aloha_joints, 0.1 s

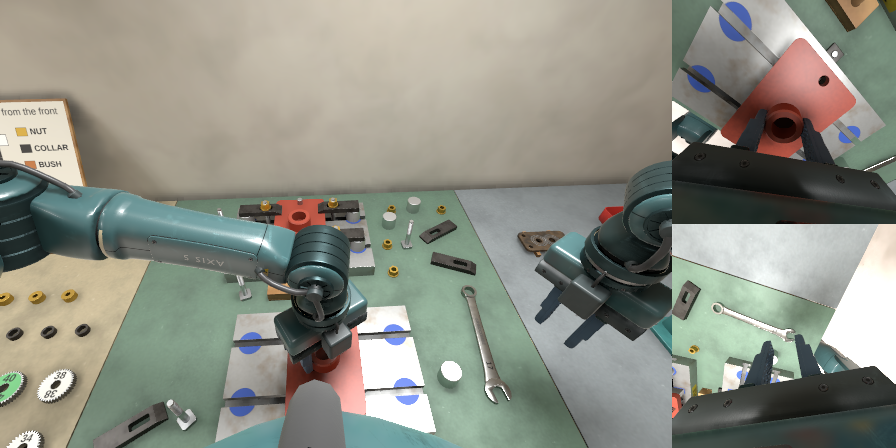R joints 85 81 -91 133 -95 86 -68, 317 -309 1012, 0 0 -100, -86 -51 0, 31. L joints 82 16 -103 111 -103 79 -52, 333 2 935, 1 0 -100, 50 -86 0, 47. Torso joints 474. Base. Camera 112 -4 1406, 72 -4 -69, -5 -100 0
[1.439, 0.275, -1.794, 1.941, -1.792, 1.383, -0.913, 0.43, 1.477, 1.420, -1.584, 2.328, -1.660, 1.505, -1.193, 0.28, 0.474, 0.000, 0.000, 0.000]

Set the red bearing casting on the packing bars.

[1.436, 0.277, -1.796, 1.938, -1.794, 1.380, -0.917, 0.56, 1.468, 1.362, -1.584, 2.316, -1.670, 1.503, -1.129, 0.28, 0.474, 0.000, 0.000, 0.000]
